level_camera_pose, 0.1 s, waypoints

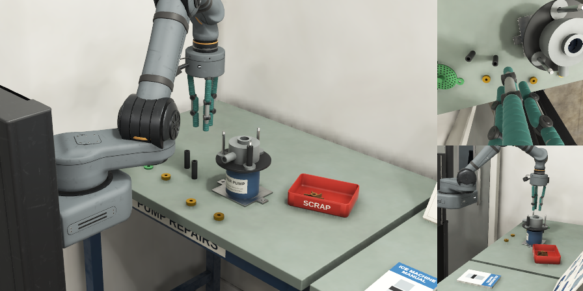R -24 738 1754, -1 100 -1, 97 0 -26, 28. Base. Camera 912, 1 42 91, 100 -2 0
R494685688499600499597500474028 B500500500

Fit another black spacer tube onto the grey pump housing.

R488701693500600500596500471028 B500499500
